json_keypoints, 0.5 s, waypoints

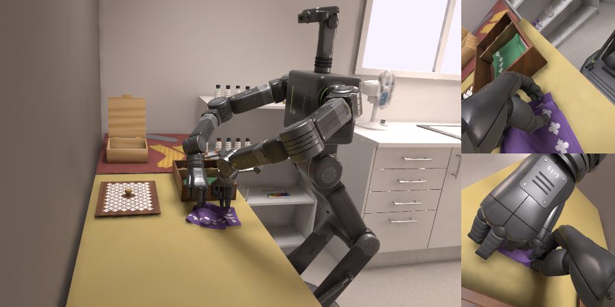R 452 87 20, 0 0 -100, 1 100 0, 0, tips 13 38 126, 23 49 125, 5 51 126, -10 43 56, -22 42 51. L 360 97 16, 1 6 -100, 7 100 6, 31, tips 15 -23 125, 24 -69 125, 6 -70 125, -10 -40 66, -21 -39 59. Base. Camera 704 1311 587, -26 -92 -28, -96 25 7
{"right": {"points": [451.6, 86.2, 140.0, 451.7, 76.7, 20.0, 451.9, 96.7, 20.1], "thumb": [13.1, 37.9, 125.6], "index": [23.3, 48.9, 125.3], "middle": [4.8, 51.1, 125.6], "ring": [-10.0, 43.2, 55.8], "little": [-21.8, 41.6, 51.0]}, "left": {"points": [359.4, 90.0, 135.9, 361.8, 122.7, 17.6, 358.3, 71.7, 14.5], "thumb": [15.2, -23.2, 124.6], "index": [23.5, -69.4, 125.1], "middle": [6.0, -69.6, 125.1], "ring": [-10.2, -40.1, 66.0], "little": [-21.2, -39.4, 59.4]}, "base": [0.0, 0.0, 0.000]}

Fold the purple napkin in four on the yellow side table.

{"right": {"points": [451.9, 86.2, 139.7, 452.0, 76.7, 19.6, 452.2, 96.7, 19.7], "thumb": [17.1, 61.2, 117.0], "index": [20.2, 38.2, 120.9], "middle": [5.0, 43.0, 121.4], "ring": [-10.1, 43.5, 55.6], "little": [-21.1, 40.7, 51.8]}, "left": {"points": [359.6, 95.9, 133.5, 361.4, 121.8, 15.0, 359.0, 87.3, 12.6], "thumb": [15.3, -33.4, 123.7], "index": [23.5, -63.5, 125.0], "middle": [6.0, -61.5, 125.1], "little": [-20.9, -39.4, 59.6]}, "base": [-0.1, -0.1, 0.000]}
